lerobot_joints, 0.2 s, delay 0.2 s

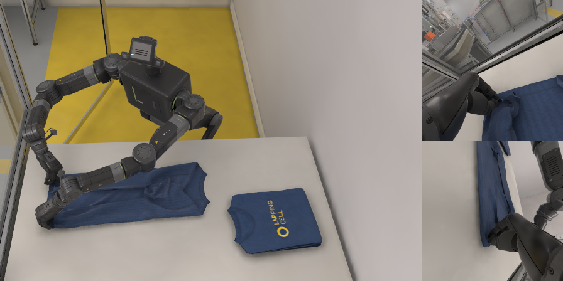R joints 78 38 -62 84 93 -64 -65, 606 -126 818, 37 5 -93, -8 100 2, 0, tips 14 47 124, 18 57 126, 4 46 125, -13 47 121, -28 49 110. L joints 95 2 -82 31 83 -49 -4, 754 6 818, 6 -4 -100, -84 53 -7, 0, tips 14 -39 125, 22 -49 125, 2 -49 126, -13 -47 122, -28 -49 110. Torso joints 172. Base. Camera 1243 970 2465, -57 -31 -76, -55 83 8
{"right_j1.pos": 78.0, "right_j2.pos": 38.4, "right_j3.pos": -61.6, "right_j4.pos": 84.2, "right_j5.pos": 92.7, "right_j6.pos": -63.8, "right_j7.pos": -65.3, "right_grip.pos": 0, "right_thumb_x.pos": 13.8, "right_thumb_y.pos": 47.2, "right_thumb_z.pos": 124.1, "right_index_x.pos": 18.0, "right_index_y.pos": 57.0, "right_index_z.pos": 125.5, "right_middle_x.pos": 3.7, "right_middle_y.pos": 46.3, "right_middle_z.pos": 124.6, "right_ring_x.pos": -12.6, "right_ring_y.pos": 47.0, "right_ring_z.pos": 121.4, "right_little_x.pos": -28.0, "right_little_y.pos": 49.1, "right_little_z.pos": 109.5, "left_j1.pos": 94.9, "left_j2.pos": 1.6, "left_j3.pos": -82.1, "left_j4.pos": 31.2, "left_j5.pos": 83.3, "left_j6.pos": -48.5, "left_j7.pos": -4.1, "left_grip.pos": 0, "left_thumb_x.pos": 13.9, "left_thumb_y.pos": -38.7, "left_thumb_z.pos": 124.5, "left_index_x.pos": 21.7, "left_index_y.pos": -48.8, "left_index_z.pos": 125.2, "left_middle_x.pos": 1.6, "left_middle_y.pos": -49.0, "left_middle_z.pos": 125.9, "left_ring_x.pos": -12.8, "left_ring_y.pos": -46.7, "left_ring_z.pos": 122.0, "left_little_x.pos": -27.6, "left_little_y.pos": -48.7, "left_little_z.pos": 109.7, "t1.pos": 171.9, "forward.pos": 0.0, "left.pos": 0.0, "turn_left.pos": 0.0}

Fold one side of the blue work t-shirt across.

{"right_j1.pos": 77.8, "right_j2.pos": 38.3, "right_j3.pos": -61.8, "right_j4.pos": 83.9, "right_j5.pos": 92.5, "right_j6.pos": -63.7, "right_j7.pos": -65.4, "right_grip.pos": 0, "right_thumb_x.pos": 19.2, "right_thumb_y.pos": 79.7, "right_thumb_z.pos": 107.1, "right_index_x.pos": 19.5, "right_index_y.pos": 35.8, "right_index_z.pos": 116.9, "right_middle_x.pos": 4.8, "right_middle_y.pos": 38.1, "right_middle_z.pos": 120.3, "right_ring_x.pos": -12.5, "right_ring_y.pos": 47.3, "right_ring_z.pos": 121.3, "right_little_x.pos": -27.6, "right_little_y.pos": 49.2, "right_little_z.pos": 109.4, "left_j1.pos": 94.6, "left_j2.pos": 1.4, "left_j3.pos": -82.0, "left_j4.pos": 30.8, "left_j5.pos": 83.2, "left_j6.pos": -48.1, "left_j7.pos": -4.4, "left_grip.pos": 0, "left_thumb_x.pos": 19.1, "left_thumb_y.pos": -73.3, "left_thumb_z.pos": 107.2, "left_index_x.pos": 18.4, "left_index_y.pos": -28.7, "left_index_z.pos": 115.4, "left_middle_x.pos": 4.6, "left_middle_y.pos": -39.1, "left_middle_z.pos": 120.4, "left_ring_x.pos": -12.8, "left_ring_y.pos": -46.5, "left_ring_z.pos": 121.9, "left_little_x.pos": -27.6, "left_little_y.pos": -48.6, "left_little_z.pos": 109.7, "t1.pos": 171.5, "forward.pos": 0.2, "left.pos": 0.0, "turn_left.pos": 0.0}
